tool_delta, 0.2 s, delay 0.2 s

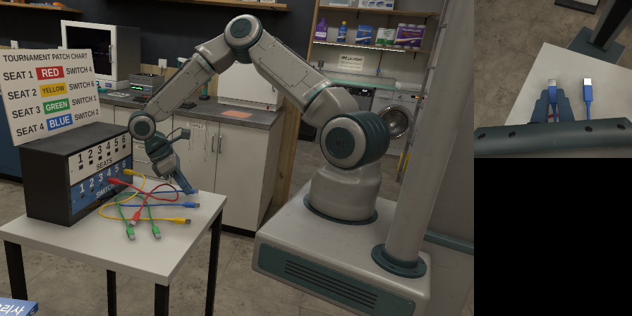R -103 425 907, 56 82 11, 18 0 -98, 13. Base. Camera 453, 3 33 94, 100 -10 0

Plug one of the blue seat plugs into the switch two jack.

R494511469472498540487 B500500500
